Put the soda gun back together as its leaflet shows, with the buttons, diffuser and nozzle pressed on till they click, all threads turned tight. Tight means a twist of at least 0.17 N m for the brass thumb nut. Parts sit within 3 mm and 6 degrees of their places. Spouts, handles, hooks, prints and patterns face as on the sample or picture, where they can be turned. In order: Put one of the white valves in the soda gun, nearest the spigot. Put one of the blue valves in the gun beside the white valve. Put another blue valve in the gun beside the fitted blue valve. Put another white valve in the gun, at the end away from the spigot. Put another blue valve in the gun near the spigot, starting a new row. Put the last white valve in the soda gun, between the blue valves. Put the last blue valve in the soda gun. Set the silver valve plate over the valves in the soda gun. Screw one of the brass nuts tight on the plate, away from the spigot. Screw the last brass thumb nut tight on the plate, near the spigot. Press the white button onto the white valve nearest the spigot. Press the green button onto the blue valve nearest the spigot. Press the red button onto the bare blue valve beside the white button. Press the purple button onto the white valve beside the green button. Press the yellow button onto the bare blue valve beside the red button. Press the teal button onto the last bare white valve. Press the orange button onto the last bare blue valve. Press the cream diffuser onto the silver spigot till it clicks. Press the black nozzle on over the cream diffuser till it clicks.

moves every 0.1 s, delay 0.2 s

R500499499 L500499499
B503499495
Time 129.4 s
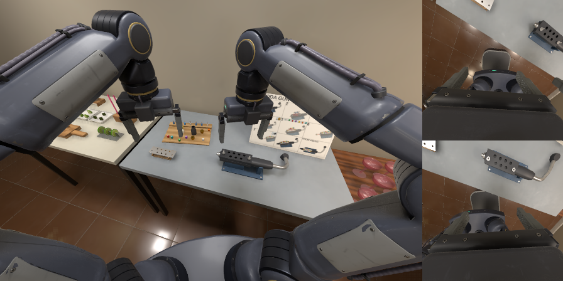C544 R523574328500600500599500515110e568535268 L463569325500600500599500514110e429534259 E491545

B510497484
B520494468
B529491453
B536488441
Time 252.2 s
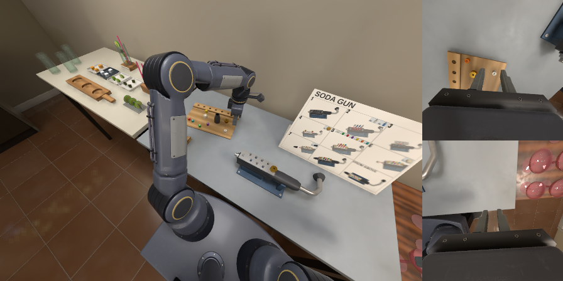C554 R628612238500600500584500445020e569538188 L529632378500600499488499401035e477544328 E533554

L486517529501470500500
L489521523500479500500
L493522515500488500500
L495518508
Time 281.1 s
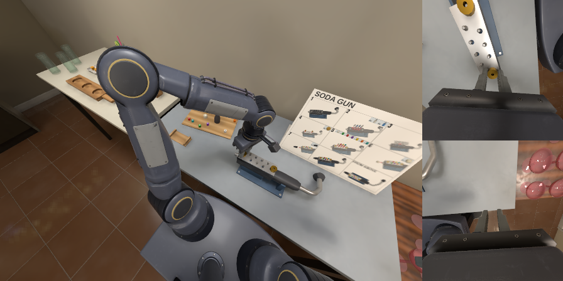C554 R628612238500600500584500445020e569537189 L534626325500600500407500462022e463536315 E533554

L499499500500554500500
L499499500500553500500
L499499500500553500500
L499499500500553500500
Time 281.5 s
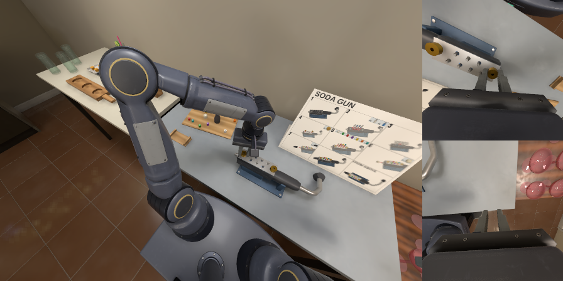C554 R628612238500600500584500445020e569537188 L534626325500600500409500541022e462538318 E533554

L499499500500553500500
L499499500500553500500
L499499500500543500500e497509513
L499500499500530500500e494519527
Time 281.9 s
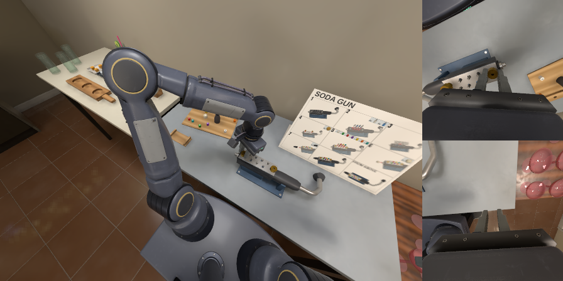C554 R628612238500600500584500445020e569537189 L534627325500600500466500594022e461540321 E533554

L499500500500522500500e493529539
L499499500499513500500e495523529
hold
hold
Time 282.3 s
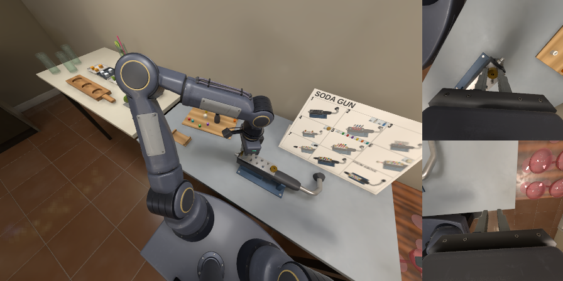C554 R628612238500600500584500445020e569537188 L534626324500600500497500600022e458549333 E533554

L499499500501502500511
hold
hold
hold
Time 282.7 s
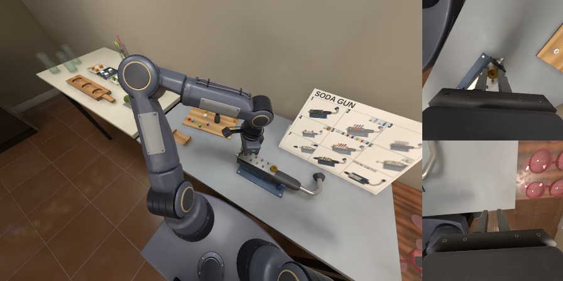C554 R628612238500600500584500445020e569538188 L534626325500600500498500600031e458549334 E533554

L499499499
L499493499
L499486500500498500500e496501501
L497480505500490500500e493504504
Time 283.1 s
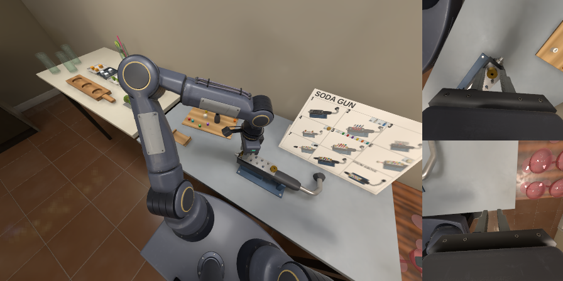C554 R628612238500600500584500445020e569538188 L534625325500600500499500600033e458549333 E533554

L495479514500480500500e491501500
L491492527500473500500
L488507537500469500500
L487515542500468500500
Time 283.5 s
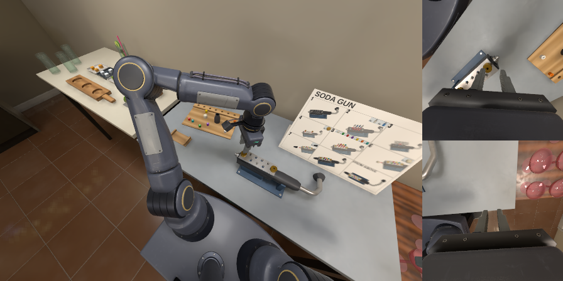C554 R628612238500600500584500445020e569537189 L532619331500600500473500596033e454549333 E533554

L487517543500467500500
L488518541500468500500
L488519541501467500500
L488520542501467500500
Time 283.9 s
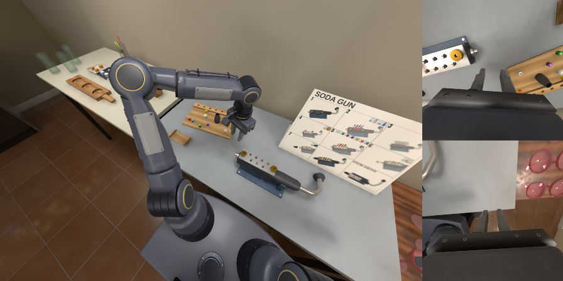C554 R628612238500600500584500445020e569537188 L527626350500600499430500572033e452551334 E533554

L487520541500468500500
L488522537500472500500
L491523529501477500500
L494524521501483500500
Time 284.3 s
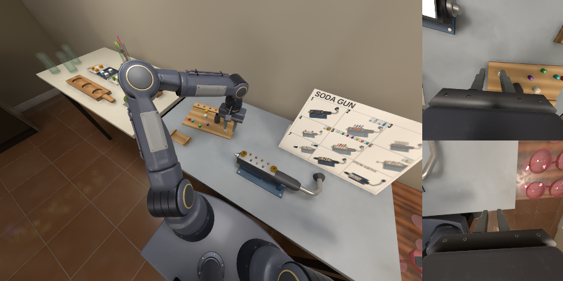C554 R628612238500600500584500445020e569537188 L522635368500600499405500532033e453555338 E533554

L496522513501490500500
L497517507501494500500
L498511503
L499505501500499500500
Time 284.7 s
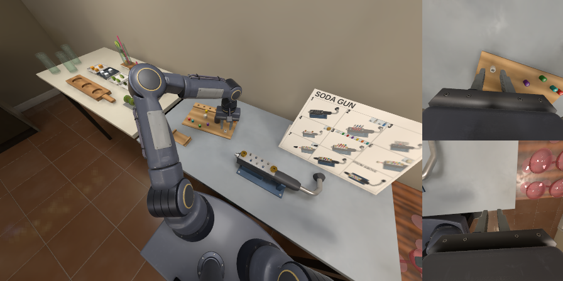C554 R628612238500600500584500445020e569538188 L520645375500600500401500513033e454559342 E533554

hold
hold
hold
hold
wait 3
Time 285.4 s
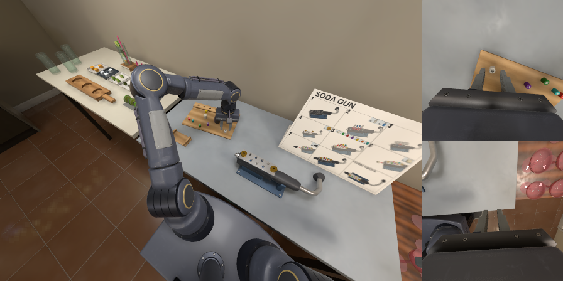C554 R628612238500600500584500445020e569538188 L520647375500600500401500512033e455560343 E533554

L499504500
L498508501
L498509501
L499506500
L499503499
hold
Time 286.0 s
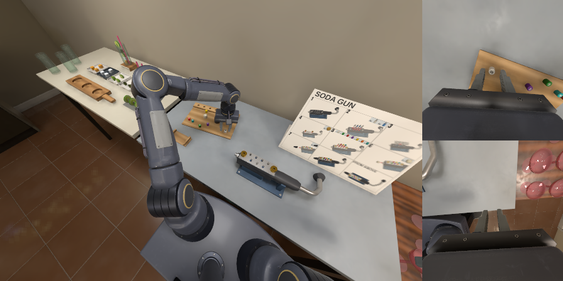C554 R628612238500600500584500445020e569538188 L520650376500600500401500512033e455561344 E533554

hold
hold
L500500499500500500467
hold
hold
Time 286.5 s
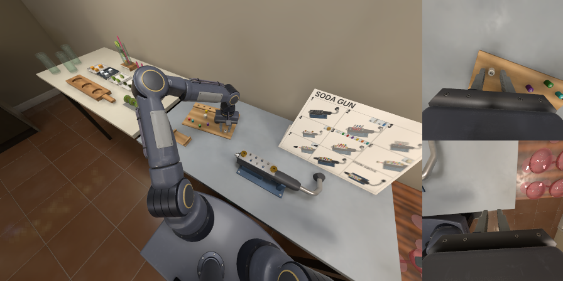C554 R628612238500600500584500445020e569538188 L520650376500600500401500512033e455561344 E533554

L499499500
hold
hold
L500495499
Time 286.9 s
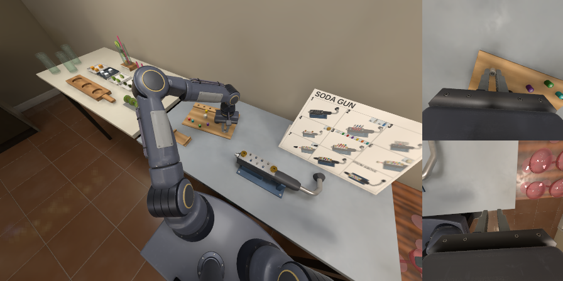C554 R628612238500600500584500445020e569538188 L520650376500600500401500512013e455561344 E533554

L500488499500499500500
L500477497500493500500
L501465494500484500500
L505458488501476500500
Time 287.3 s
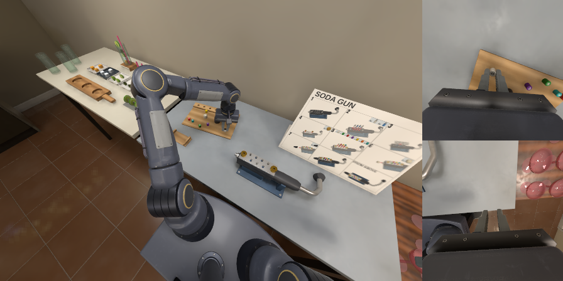C554 R628612238500600500584500445020e569538188 L520645375500600500400500508013e455559342 E533554

L509459479500471500500
L512465470500468500500
L516473462500468500500
L518480458499470500500
